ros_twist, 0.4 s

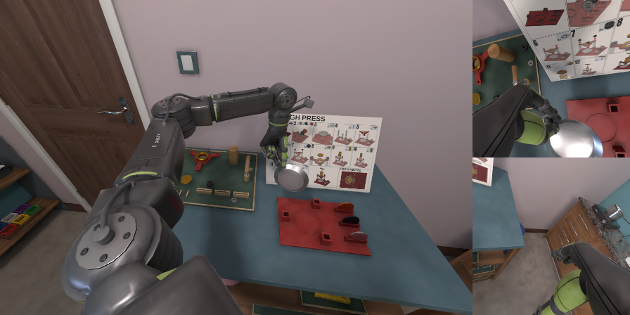R 423 -295 251, 0 0 -100, 100 0 0, 96, tips 15 -12 123, 21 106 124, 4 106 125, -13 107 122, -28 104 102. L 492 328 180, -19 -60 -78, -23 -74 63, 0, tips 13 -40 124, 23 -50 125, 7 -52 125, -10 -43 56, -22 -42 51. Base. Head 51 38. Camera 77 67 574, 50 61 -62, 77 -63 0

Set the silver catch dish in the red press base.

right_twist: {linear: {x: 0.000, y: -0.001, z: 0.000}, angular: {x: 0.00, y: 0.00, z: 0.00}}
right_gripper: {position: 0.096}
right_thumb: {thumb_x: 0.000, thumb_y: 0.000, thumb_z: 0.000}
right_index: {index_x: 0.000, index_y: 0.000, index_z: 0.000}
right_middle: {middle_x: 0.000, middle_y: 0.000, middle_z: 0.000}
right_ring: {ring_x: 0.000, ring_y: 0.000, ring_z: 0.000}
right_little: {little_x: 0.000, little_y: 0.000, little_z: 0.000}
left_twist: {linear: {x: 0.039, y: -0.184, z: -0.140}, angular: {x: -0.06, y: 0.03, z: -0.01}}
left_gripper: {position: 0.000}
left_thumb: {thumb_x: 0.000, thumb_y: 0.000, thumb_z: 0.000}
left_index: {index_x: 0.000, index_y: 0.000, index_z: 0.000}
left_middle: {middle_x: 0.000, middle_y: 0.000, middle_z: 0.000}
left_ring: {ring_x: 0.000, ring_y: 0.000, ring_z: 0.000}
left_little: {little_x: 0.000, little_y: 0.000, little_z: 0.000}
cmd_vel: {linear: {x: 0.000, y: 0.000}, angular: {z: 0.000}}
head: {pan: 0.00, tilt: 0.00}
